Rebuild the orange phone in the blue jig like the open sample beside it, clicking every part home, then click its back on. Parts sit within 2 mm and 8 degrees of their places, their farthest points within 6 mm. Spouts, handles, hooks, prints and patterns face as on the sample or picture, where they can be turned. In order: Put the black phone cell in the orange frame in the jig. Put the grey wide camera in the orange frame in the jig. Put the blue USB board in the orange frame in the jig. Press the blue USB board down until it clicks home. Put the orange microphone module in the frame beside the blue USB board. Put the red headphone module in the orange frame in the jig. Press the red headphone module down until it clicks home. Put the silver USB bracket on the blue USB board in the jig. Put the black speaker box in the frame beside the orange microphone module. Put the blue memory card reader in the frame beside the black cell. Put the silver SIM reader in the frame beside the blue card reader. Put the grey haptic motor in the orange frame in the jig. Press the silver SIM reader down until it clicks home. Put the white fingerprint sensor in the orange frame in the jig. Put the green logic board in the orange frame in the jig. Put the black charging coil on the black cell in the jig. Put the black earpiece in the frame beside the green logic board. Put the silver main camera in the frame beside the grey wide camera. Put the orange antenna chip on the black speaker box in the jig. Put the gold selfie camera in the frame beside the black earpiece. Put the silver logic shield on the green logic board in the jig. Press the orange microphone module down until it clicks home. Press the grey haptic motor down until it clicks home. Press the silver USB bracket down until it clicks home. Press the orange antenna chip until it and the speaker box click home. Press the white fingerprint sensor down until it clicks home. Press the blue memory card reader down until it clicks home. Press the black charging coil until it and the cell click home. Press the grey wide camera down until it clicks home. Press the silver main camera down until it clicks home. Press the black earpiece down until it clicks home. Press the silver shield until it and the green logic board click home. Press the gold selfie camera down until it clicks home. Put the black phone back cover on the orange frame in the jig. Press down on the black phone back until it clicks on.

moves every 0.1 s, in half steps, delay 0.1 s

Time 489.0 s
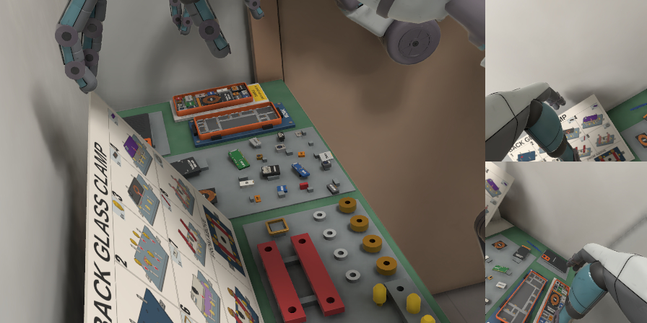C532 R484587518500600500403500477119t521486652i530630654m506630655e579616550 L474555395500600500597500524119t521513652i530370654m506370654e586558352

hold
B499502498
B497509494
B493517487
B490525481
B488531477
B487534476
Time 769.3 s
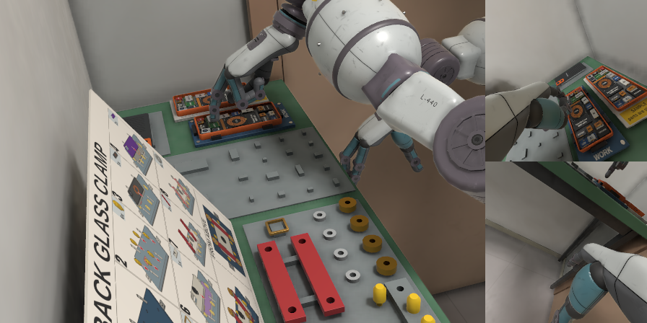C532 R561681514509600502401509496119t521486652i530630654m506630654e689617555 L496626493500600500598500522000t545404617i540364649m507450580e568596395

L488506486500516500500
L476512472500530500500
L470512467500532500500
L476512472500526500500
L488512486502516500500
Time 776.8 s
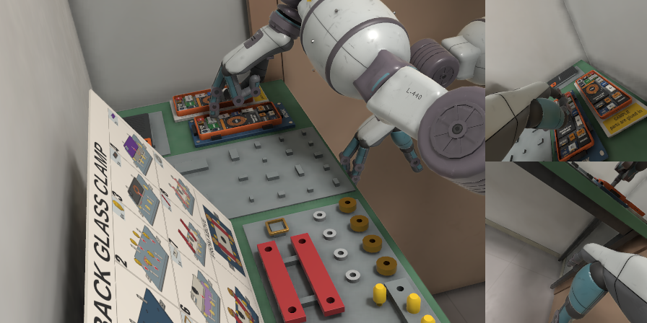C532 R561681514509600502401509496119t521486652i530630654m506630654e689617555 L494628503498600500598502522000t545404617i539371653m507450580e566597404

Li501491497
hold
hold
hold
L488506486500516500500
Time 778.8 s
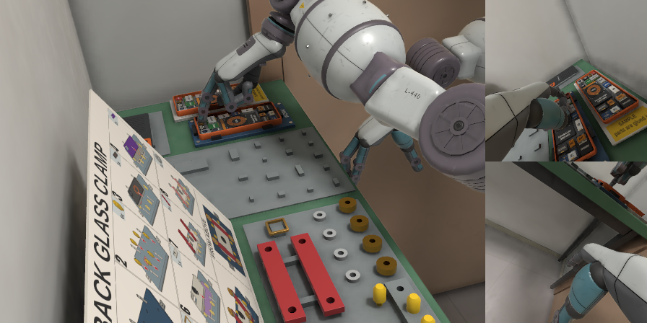C532 R561681514509600502401509496119t521486652i530630654m506630654e689617555 L491632502498600501598502522000t545404617i540359647m507450580e567597404

L490496497i499507503
L482470497i499508503e475480506
L484462498i499508503
L492466499i499506502
L502484500i500501501
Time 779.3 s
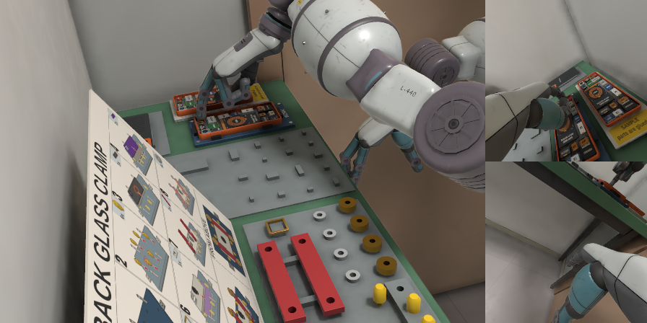C532 R561681514509600502401509496119t521486652i530630654m506630654e689617555 L489628502498600500598502522000t545404617i540364649m507450580e564595404

Li500499500
L500498500
Li500499500
hold
hold
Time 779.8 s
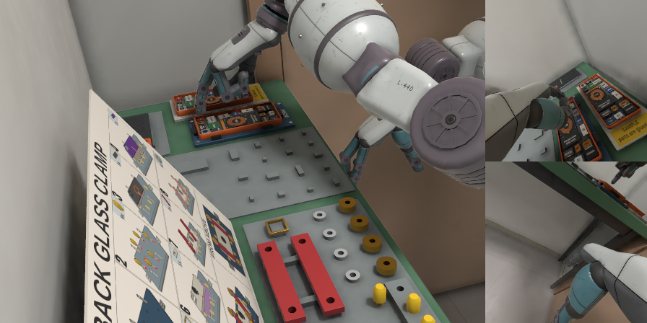C532 R561681514509600502401509496119t521486652i530630654m506630654e689617555 L489626502500600500598500522000t545404617i540364650m507450580e564595404

L466494495
L431488490
L391486484e460462514
L375496482e457458518
L370500479e456456522
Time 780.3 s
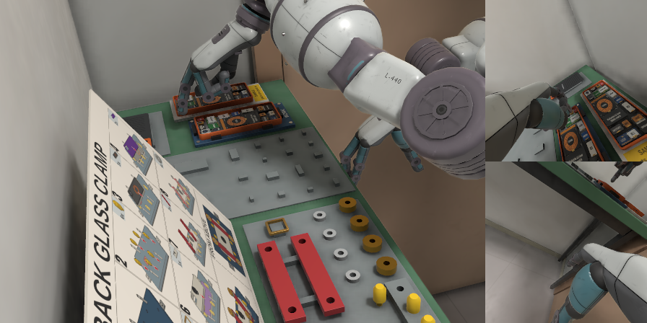C532 R561681514509600502401509496119t521486652i530630654m506630654e689617555 L478624500500600500598500522000t545404617i540364650m507450580e559591406

L380504480e462460525
L395504483e468464526
L412506483e474470525
L433510488
L453514491
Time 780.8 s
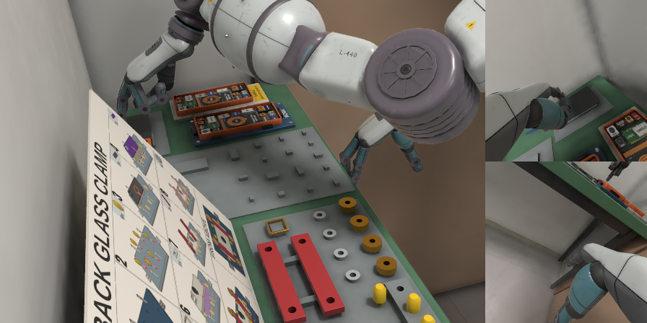C532 R561681514509600502401509496119t521486652i530630654m506630654e689617555 L450625495501600500598499522000t545404617i540364650m507450580e550580413

L473514494
L486510498
hold
hold
L500500500
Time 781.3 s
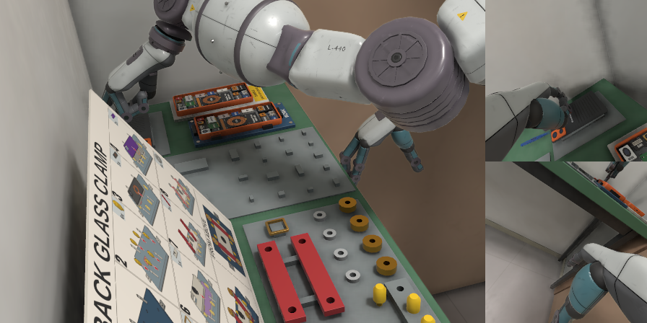C532 R561681514509600502401509496119t521486652i530630654m506630654e689617555 L443628494501600500598499522000t545404617i540364650m507450580e548579416

hold
hold
L498510500
L496520499
L498528500
L500526500
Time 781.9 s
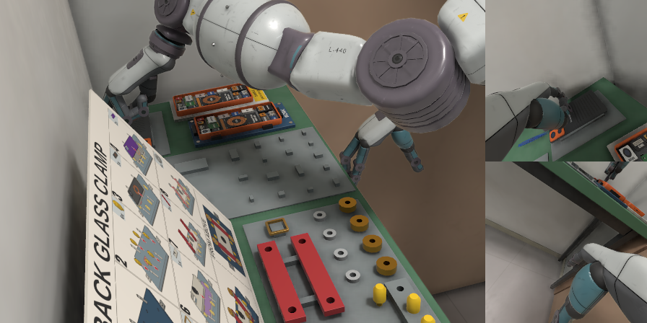C532 R561681514509600502401509496119t521486652i530630654m506630654e689617555 L442630494500600500598500522000t545404617i540364650m507450580e548579416

L506516503
L514508504
L518502503
L518502503
L518500503
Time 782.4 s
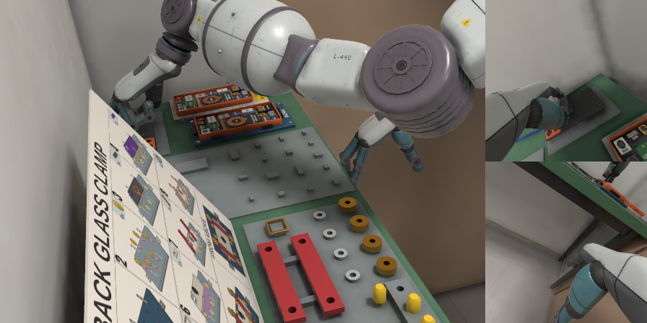C532 R561681514509600502401509496119t521486652i530630654m506630654e689617555 L445633495500600500598500522000t545404617i540364650m507450580e550581416

L518498505
L518500505
L516500504e501502492
L510498503
L502494500
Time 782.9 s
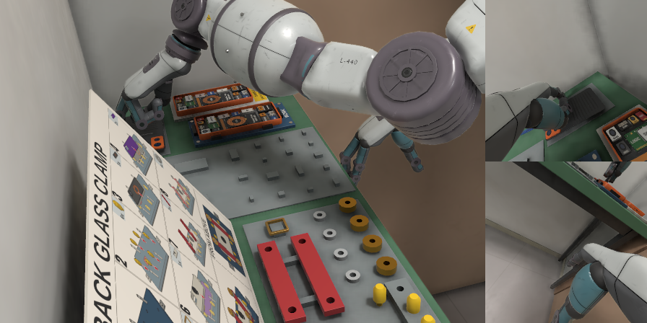C532 R561681514509600502401509496119t521486652i530630654m506630654e689617555 L449633496500600500598500522000t545404617i540364650m507450580e551583415

L500478500
L502466500
L506456501
L510458501
L510468501
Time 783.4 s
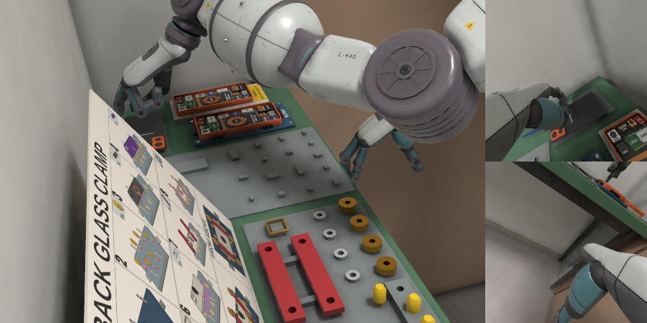C532 R561681514509600502401509496119t521486652i530630654m506630654e689617555 L450625496500600500598500522000t545404617i540364650m507450580e550581413

L508480501
hold
hold
hold
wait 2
Lt499508510i499501501m500501505
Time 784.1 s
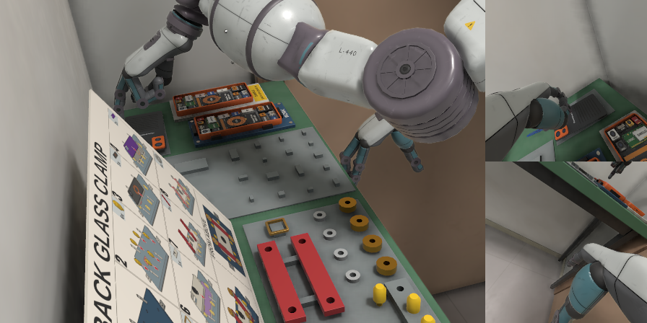C532 R561681514509600502401509496119t521486652i530630654m506630654e689617555 L451622496500600500598500522000t545404617i540364650m507450580e550581413

Lt496534529i495502502m500499528
Lt489567538i492505503m499468563
Lt484588528i492506503m499429567
Lt484574510m499431545
Lt486548497i497502501m499454513
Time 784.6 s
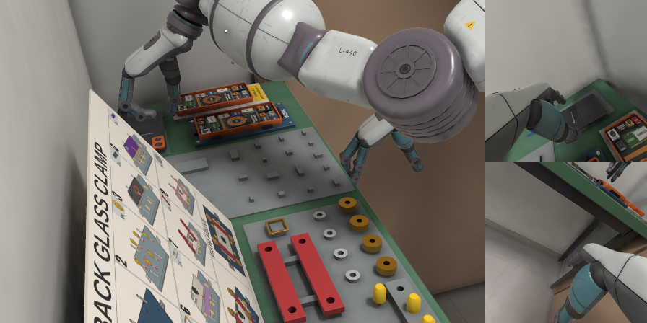C532 R561681514509600502401509496119t521486652i530630654m506630654e689617555 L451623496500600500598500522069t533478658i532369653m506407651e550581413

Lt491524495m500477500
Lt495512497m500487499
hold
hold
hold
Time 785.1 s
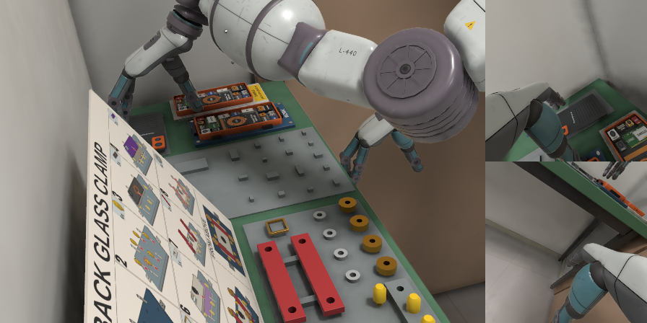C532 R561681514509600502401509496119t521486652i530630654m506630654e689617555 L451623496500600500598500522119t521514652i530372654m506370655e550581413

L498500502t500497501i500501500
L485502506t500491502i500504501m500504500
L470504510500502502500t500488501i500507500m500507500
L462506511t500487500i500507499m500510500e485482520
L464506511499502504500t500489500i500506499m500511500e485482518
L470504510t500497500i500506499m500511500
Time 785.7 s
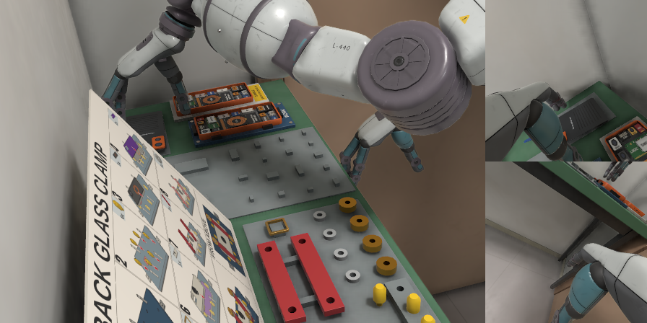C532 R561681514509600502401509496119t521486652i530630654m506630654e689617555 L446623498500600500598500521102t522502653i529381655m506377654e548579416

L477502507t500496500m500505500
L486504502i500504500m500505500
L490500503i501500500m499500500
Lt500493500i500503500m500503500
Lt499500500i500502500m500502500
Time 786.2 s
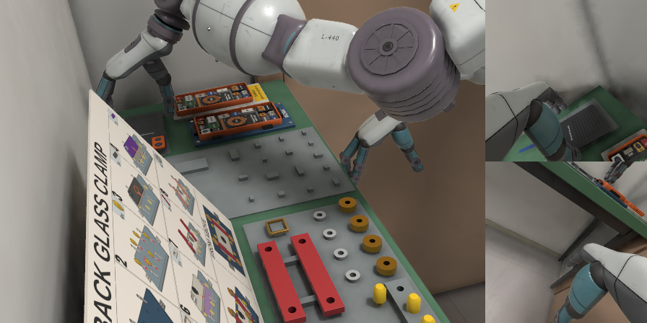C532 R561681514509600502401509496119t521486652i530630654m506630654e689617555 L441624499498600500598502521087t522495653i529387655m506387654e546577419

Lt500501500
hold
hold
L500516500500504500500t500501500
L500530500500506502500
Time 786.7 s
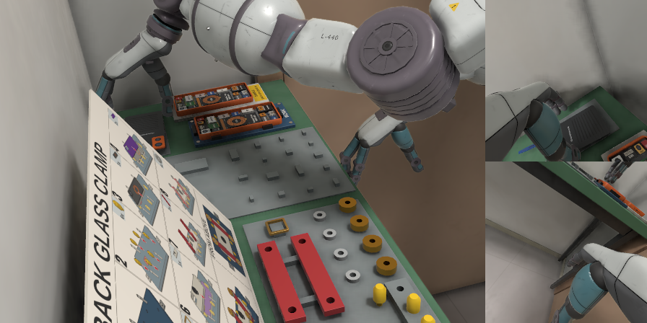C532 R561681514509600502401509496119t521486652i530630654m506630654e689617555 L440624499498600500598502520085t522494653i530389655m506389655e546576419

L502540498
L500534498500504500500
L500526498500502500500
L500518500
hold
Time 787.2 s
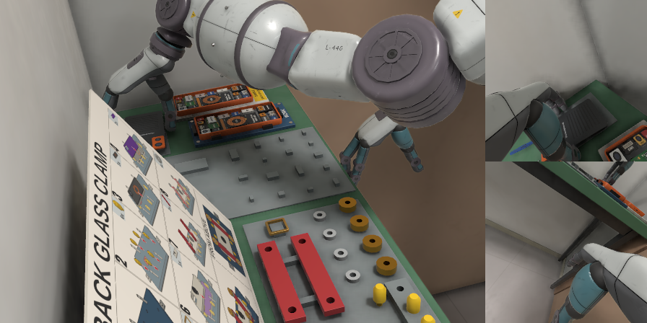C532 R561681514509600502401509496119t521486652i530630654m506630654e689617555 L441632499498600500599502517085t521495653i530389655m506389655e548579419

L500502500
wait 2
Lt500498500i500502500m500502500
Lt500495500i500505500m500505500
hold
Lt500495500i500505500m500505500
Lt500496500i500505500m500505500
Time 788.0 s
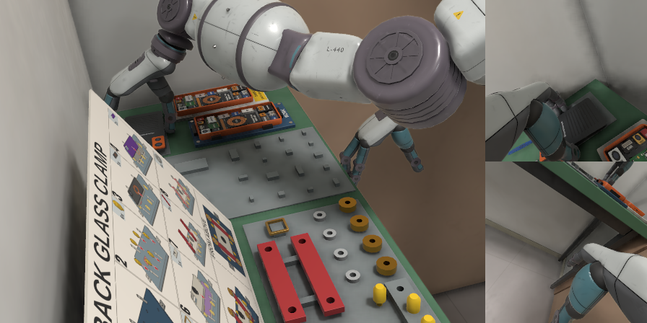C532 R561681514509600502401509496119t521486652i530630654m506630654e689617555 L441633499497600500599503517078t522491653i530393655m506392654e548580420

Lt500496500i500505500m500505500
Lt500501500i501500500m500505500
Lt500498500i500501500m499500500
Lt500494500i500503500m500501500
Lt500492500i500504500
hold
Li500505500m500502500
hold
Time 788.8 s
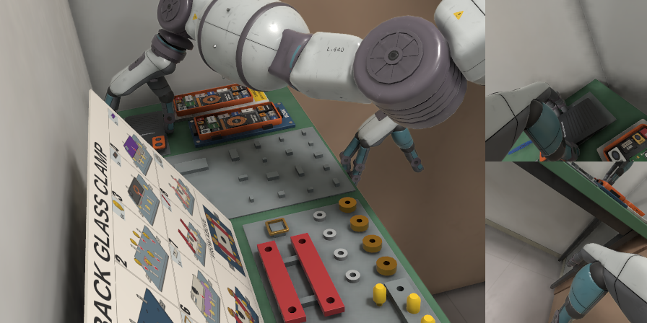C532 R561681514509600502401509496119t521486652i530630654m506630654e689617555 L441633499497600500599503517073t521489653i530396655m506396655e548580419

hold
L504476501i500504500
L514454502
L540448506500506500500e500498470
L568468508500514498500e513510453
L574486505498534498500e520514434
L564492501500554498500e519508424
